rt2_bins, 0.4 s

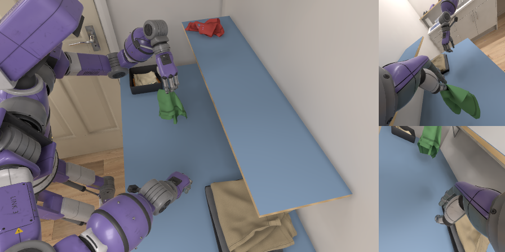R 433 -255 920, 0 0 -100, 66 75 0, 28, tips 15 26 124, 21 68 125, 4 68 125, -13 69 122. L 482 110 1065, 2 -8 -100, -16 98 -9, 0, tips 14 -40 125, 21 -52 126, 4 -50 125, -13 -47 122. Base. Camera 416 -625 1700, 13 64 -76, 97 -23 -3

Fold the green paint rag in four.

0 128 128 128 128 128 128 182 128 128 128 128 128 128 128 128 128 128 128 128 122 125 144 127 128 87 255 128 128 128 128 128 128 128 128 128 128 128 128 128 128 128
